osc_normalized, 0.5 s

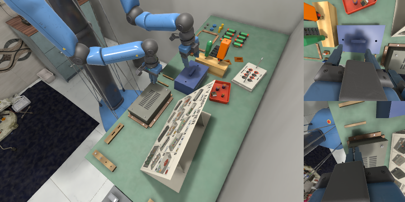R 391 44 97, 0 0 -100, 100 1 0, 7. L 523 217 172, 18 15 -97, -17 -97 -18, 71. Base. Camera 785 -396 780, -39 39 -83, 80 59 -9

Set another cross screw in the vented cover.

[-0.005, -0.001, -0.060, 0.000, 0.000, 0.000, 1.00, 0.000, 0.000, 0.000, 0.000, 0.000, 0.000, -0.51, 0.000, 0.000, 0.000]
